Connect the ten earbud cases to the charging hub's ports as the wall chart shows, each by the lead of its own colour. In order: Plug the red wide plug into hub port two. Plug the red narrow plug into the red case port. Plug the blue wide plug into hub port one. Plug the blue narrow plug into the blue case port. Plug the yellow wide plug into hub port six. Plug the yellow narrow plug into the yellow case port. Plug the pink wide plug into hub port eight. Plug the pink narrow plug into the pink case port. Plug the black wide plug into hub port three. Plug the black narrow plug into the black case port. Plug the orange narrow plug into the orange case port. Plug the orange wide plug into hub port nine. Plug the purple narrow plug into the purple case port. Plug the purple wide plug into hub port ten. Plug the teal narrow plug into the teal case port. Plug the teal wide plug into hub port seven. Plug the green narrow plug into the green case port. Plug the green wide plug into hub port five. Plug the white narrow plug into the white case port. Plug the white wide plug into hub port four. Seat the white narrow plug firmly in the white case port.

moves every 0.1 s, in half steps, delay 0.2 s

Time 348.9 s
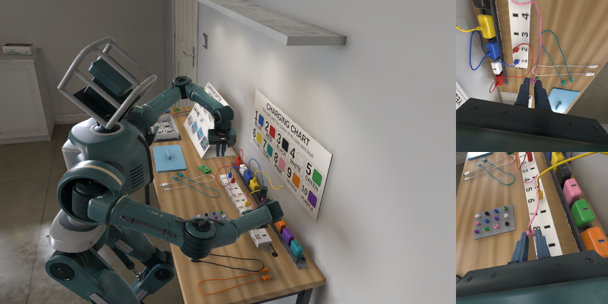C529 R534715505478572566595500531016e489663422 L502687574498596526402502483011e457630619

R531504528
R520502518
R510504508
R502510503
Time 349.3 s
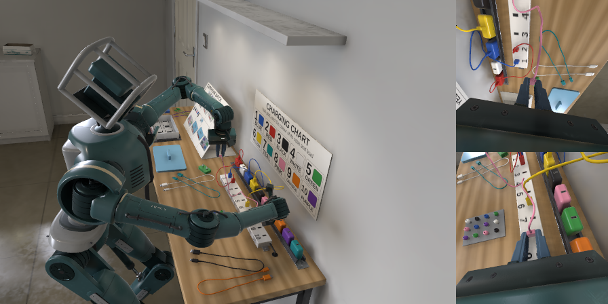C529 R540716511478572566595501531016e490664434 L502687574498596526402502483011e457630619

R500514500
R500512500
hold
hold
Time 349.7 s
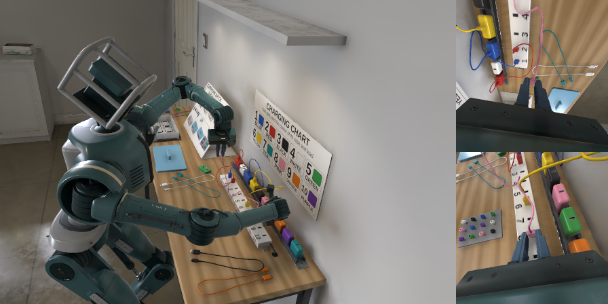C529 R540718512478571567595500531016e490665435 L502687574498596526402502483011e457629619

hold
R500508500
R500514500499500498500
R500518500
R500518500
R500518500
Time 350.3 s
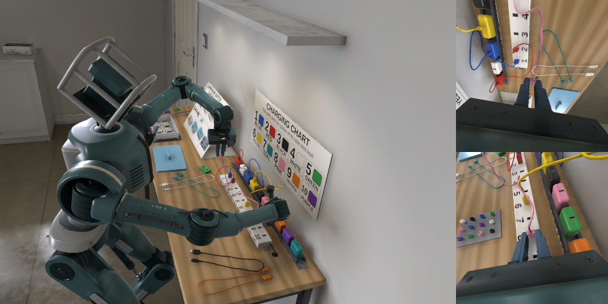C529 R540719512479571567595499531016e490665435 L501687574498596526402502483011e457630619

R500520500
R500522500
R498522501
R500516500
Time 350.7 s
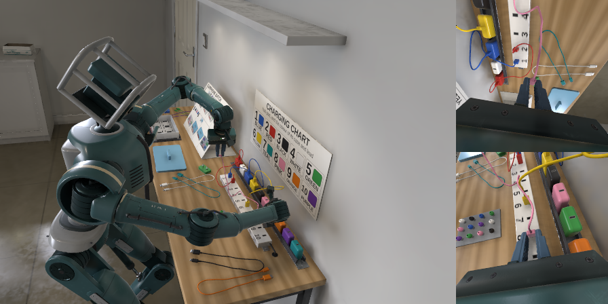C529 R540720512479571567595499531016e490666435 L501687574498596526402502483011e457630619

R500518500
R500520500
hold
hold
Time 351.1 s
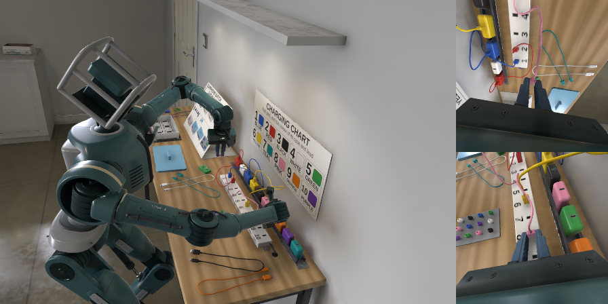C529 R540720512479571567595499531016e490666435 L501687574498596526402503483011e457630619

R500512500496502500510
R500504500
R499492503
hold
hold
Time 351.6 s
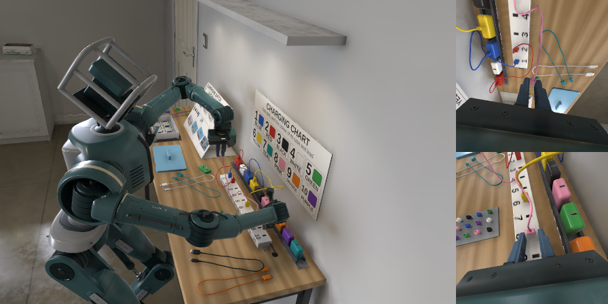C529 R540720512479572566595500530026e490666435 L502687574498596526402502483011e457630619

hold
hold
hold
R502472483497496499500 L523506475495498499500
R501444467494488497500 L548514447484498496500
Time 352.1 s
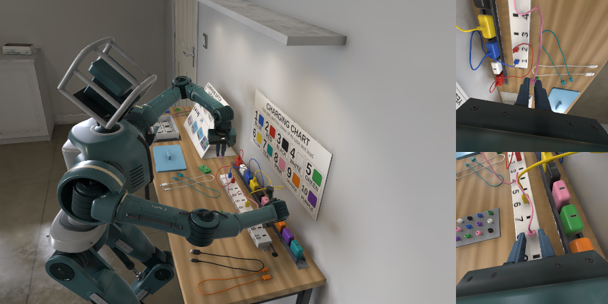C529 R540720512479572566595500530026e490666435 L502687574498596526402502483011e457630619

R496424461483470491500 L574522420464496491500
R486424464471452487500 L586528406447496485500
R480424470466442481500 L589530406435494480500
R480430470468440477500 L582530415432494479500
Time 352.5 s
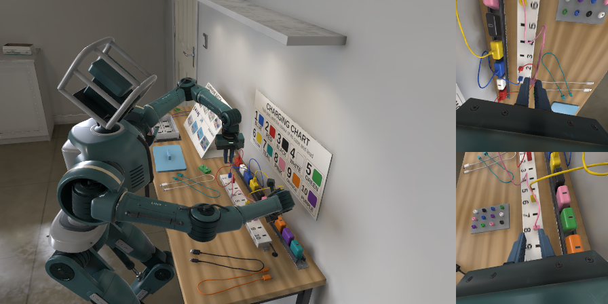C529 R539706505472580553588499548026e492655435 L515691559503600504402503479011e465631614

R483428466470438473500 L577530425430496479500e495548515
R486424460474438471500 L573530434430496476500
R490414450476440467500 L566534454432496475500
R490408443481444467500 L555542475435494476500
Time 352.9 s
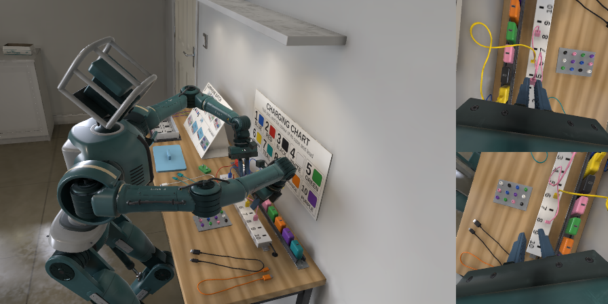C529 R535691498473594521559499581026e492640439 L531698543517589458404506474011e466641615

R491412445487456473500 L543548491447494477500
R493430453492470482500 L532548500465496483500
R497460471496484493500 L519534501482498492500
R499486491499494498500 L507518500
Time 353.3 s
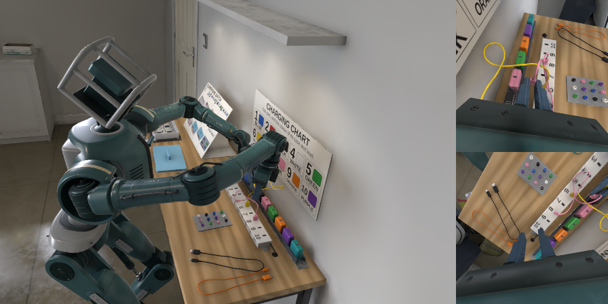C529 R533673486488599504529500596026e488627430 L540707539529565429405509469011e463655618

L501506502
hold
hold
hold
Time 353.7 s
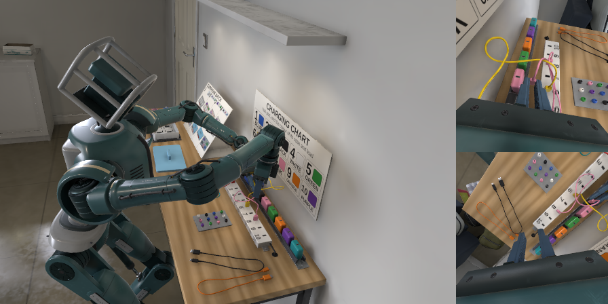C529 R533671485489599503527500596026e488626429 L541709539530562428406508468011e463657618

L519506496499500498500
L535510493
L543510491497500499500
L540506493
L527504496499500498500
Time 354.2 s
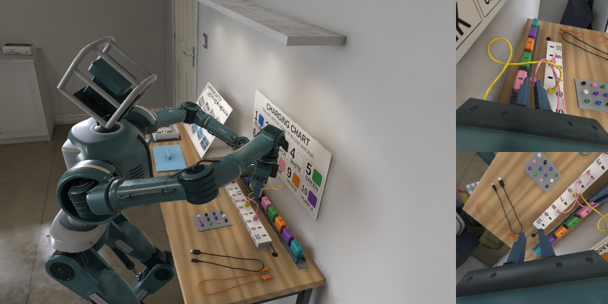C529 R533672485489599503527500596026e488626429 L546710538530562427406509468011e467659614

hold
L503508501
L501514502
L500512500
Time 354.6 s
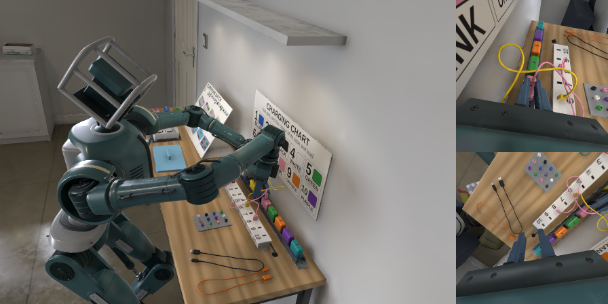C529 R533672485489599503527500596026e488626430 L550711537531561427406509468011e469661612

hold
hold
L498510501
L498516501
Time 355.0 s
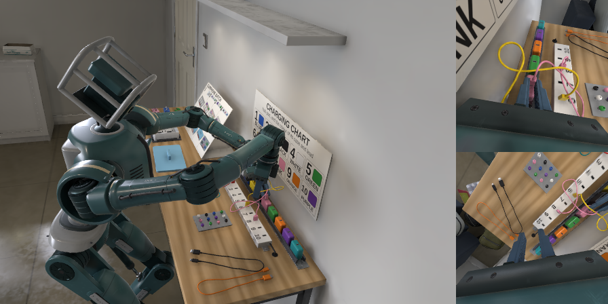C529 R533671485489599503527500596026e488626430 L551712537531560426406510468011e469661612

L498520501
L498522501
L497522499
L497522499
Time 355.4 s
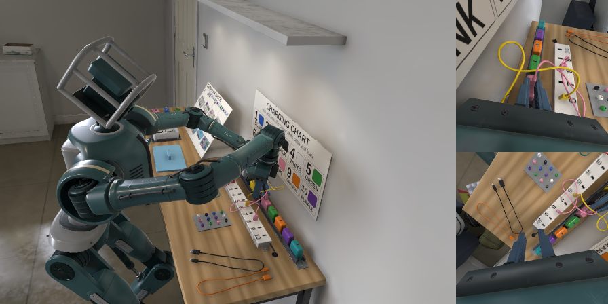C529 R533671485489599503527500596026e488626429 L551713537531559426406510468011e469662612

L497524499
L497522499
L497522499
L497524499
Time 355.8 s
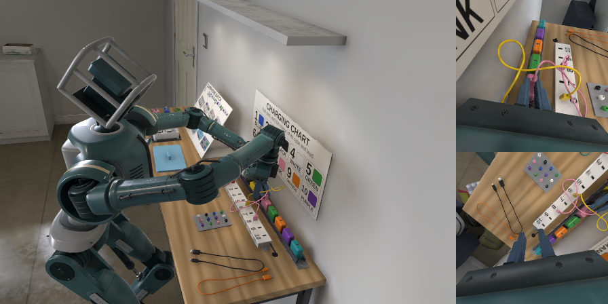C529 R533671485489599503527500596026e488626429 L551714537532559426406510468011e469663612

L497526499
hold
hold
L497516499505500504510
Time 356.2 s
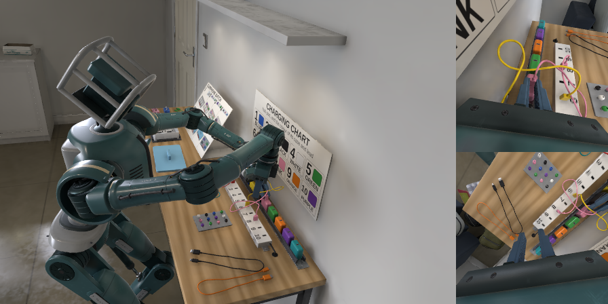C529 R533671485489599503527500596026e488626429 L551714537532559426406510468011e469663612

L497510499
L496506498
hold
hold
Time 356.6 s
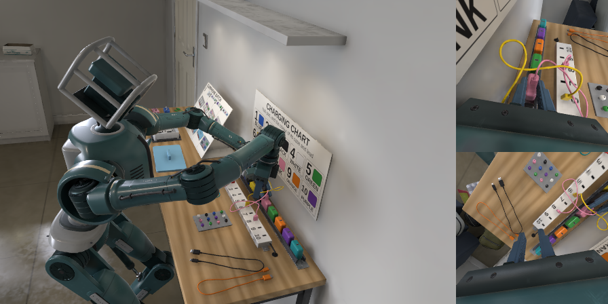C529 R533672485489599503527500596026e488626429 L551714538531560426406510468021e469662612

hold
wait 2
R488512472500512500493e492496463 L486480513
R475524445499528498500e482496425 L474452527504500502500
R464530426499546498500 L462420529516488507500
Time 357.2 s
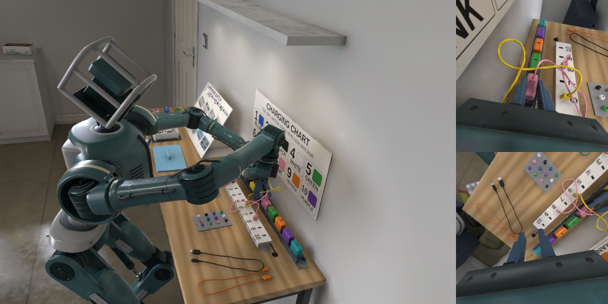C529 R533672485489599503527500596026e488626427 L551714537531560427406509468021e468662612

R461532425499556498500 L447414517530476515500
R464530431499560498500 L441430490535468521500
R469526439498558497500 L439456466536466523500
R472524444496558498500 L436474447537464527500
